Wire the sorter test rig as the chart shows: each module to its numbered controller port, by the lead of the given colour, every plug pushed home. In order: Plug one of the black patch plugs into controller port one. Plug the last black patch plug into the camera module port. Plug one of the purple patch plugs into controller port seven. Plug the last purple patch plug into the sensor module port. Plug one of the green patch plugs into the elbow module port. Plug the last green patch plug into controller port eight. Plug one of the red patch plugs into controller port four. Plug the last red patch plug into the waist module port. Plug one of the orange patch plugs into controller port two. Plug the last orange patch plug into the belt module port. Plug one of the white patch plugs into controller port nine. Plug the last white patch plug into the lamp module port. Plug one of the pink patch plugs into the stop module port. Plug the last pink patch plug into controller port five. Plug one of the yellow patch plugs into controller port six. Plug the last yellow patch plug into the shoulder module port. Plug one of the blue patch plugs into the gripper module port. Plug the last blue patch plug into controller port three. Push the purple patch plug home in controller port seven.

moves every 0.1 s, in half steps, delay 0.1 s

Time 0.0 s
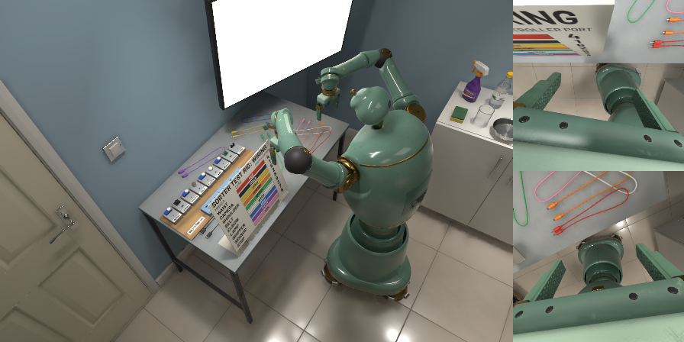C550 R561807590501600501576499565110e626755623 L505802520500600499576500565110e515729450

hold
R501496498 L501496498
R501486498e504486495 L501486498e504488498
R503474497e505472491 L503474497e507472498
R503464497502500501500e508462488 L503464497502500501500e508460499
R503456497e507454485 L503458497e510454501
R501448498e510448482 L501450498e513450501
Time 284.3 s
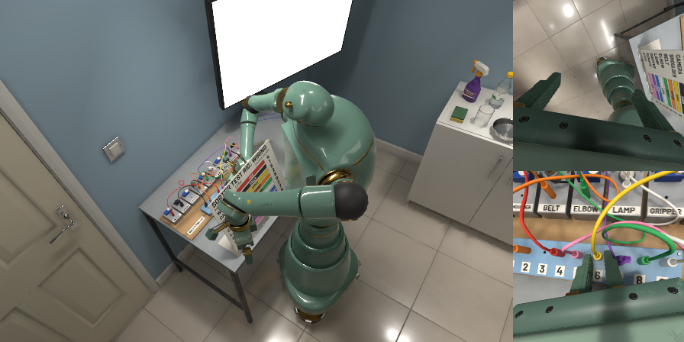C550 R431859531447582518533501594018e471778584 L469749384501600500474500597110e537675370

R500480500
R502472501
R499458502
R496442505500500500540
R487418512501498498540e495454524
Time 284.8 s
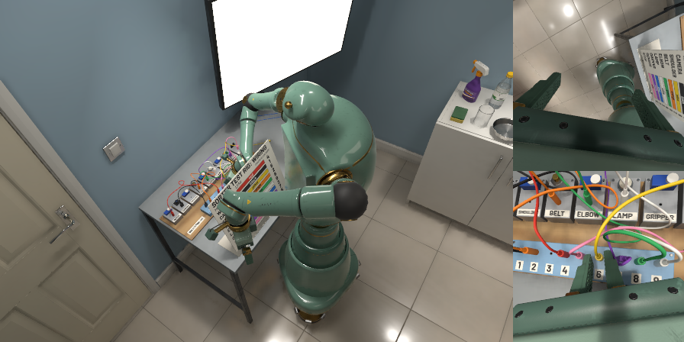C550 R431854531447583518533501594018e471775586 L469749384501600500474500597110e537675370

R476398524505498497533e492438530
R475394541519494487500
R486408559532490475500
R519448582541488464500
R549488599544486459500
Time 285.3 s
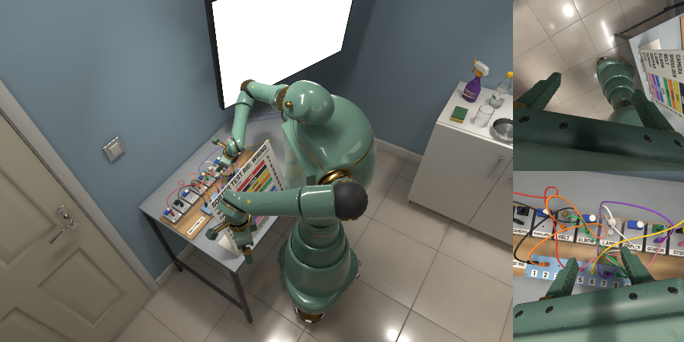C550 R426828540453584526528486595066e470761593 L469749385501600500474500597110e537675370

R570516603543484453500
R576528598542484449500
R576532593539484443500
R573532587533484441500
R573530584527484439500
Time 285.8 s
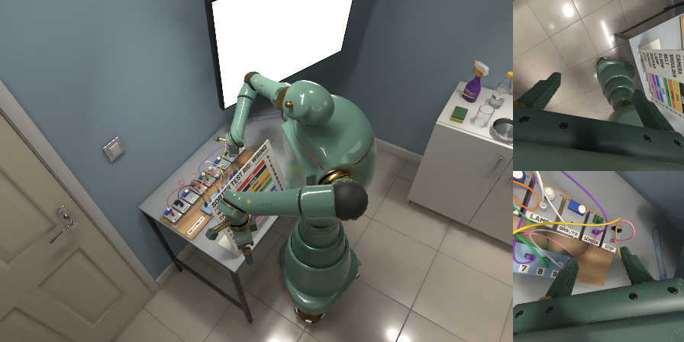C550 R440830564479584551502448586066e475756599 L469749385501600500474500597110e537675370

R572528581521486436500
R572528579515488434500
R569526576511490433500
R566524573504492432500
R566526571497494434500
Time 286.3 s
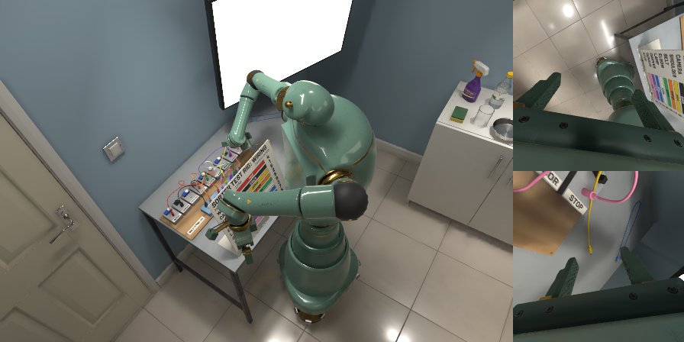C550 R459838585517573567458444571066e478756601 L469749385501600500474500597110e537675370

R563530565490496435500
R558536558484498436500
R547542543483500443500
R535544530483500456500
R523544520488500474500
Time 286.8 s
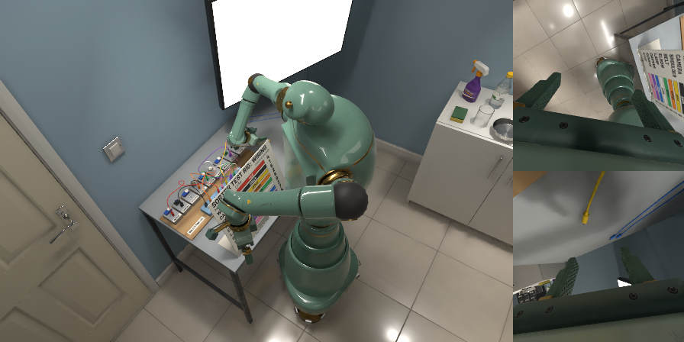C550 R476848604556554563431488571066e479761599 L469749385501600500474500597110e537675370

R515542513
R508526507
hold
hold
hold
